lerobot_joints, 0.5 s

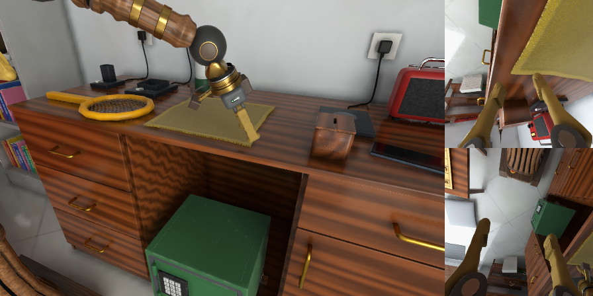R joints 116 5 76 87 116 81 -103, 429 43 976, 0 0 -100, 0 100 0, 100. L joints 98 -5 -45 49 43 -37 9, 679 422 808, 34 32 -88, -57 82 8, 52. Torso joints 321. Camera 821 -99 1043, -32 82 -48, 93 37 1
{"right_j1.pos": 116.4, "right_j2.pos": 5.1, "right_j3.pos": 75.9, "right_j4.pos": 87.1, "right_j5.pos": 116.3, "right_j6.pos": 80.7, "right_j7.pos": -103.4, "right_grip.pos": 100, "left_j1.pos": 98.3, "left_j2.pos": -5.2, "left_j3.pos": -44.8, "left_j4.pos": 49.0, "left_j5.pos": 42.6, "left_j6.pos": -36.9, "left_j7.pos": 8.7, "left_grip.pos": 52, "t1.pos": 320.6}

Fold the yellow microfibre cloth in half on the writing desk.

{"right_j1.pos": 116.4, "right_j2.pos": 5.1, "right_j3.pos": 75.9, "right_j4.pos": 87.1, "right_j5.pos": 116.3, "right_j6.pos": 80.8, "right_j7.pos": -103.4, "right_grip.pos": 100, "left_j1.pos": 96.4, "left_j2.pos": -4.4, "left_j3.pos": -44.9, "left_j4.pos": 46.9, "left_j5.pos": 42.4, "left_j6.pos": -36.2, "left_j7.pos": 9.6, "left_grip.pos": 52, "t1.pos": 320.6}
